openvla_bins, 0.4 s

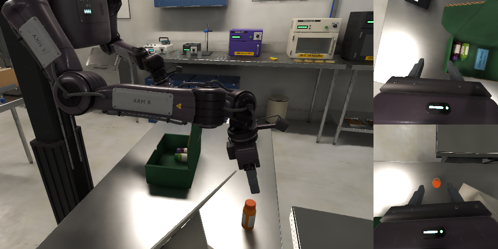R 171 141 598, 28 89 36, -17 42 -89, 60. L -50 -73 1020, 41 84 35, -10 42 -90, 60. Base. Camera 544, -1 -91 -42

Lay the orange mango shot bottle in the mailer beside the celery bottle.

126 161 144 128 128 128 129 128 128 128 128 128 128 138 128 128 128
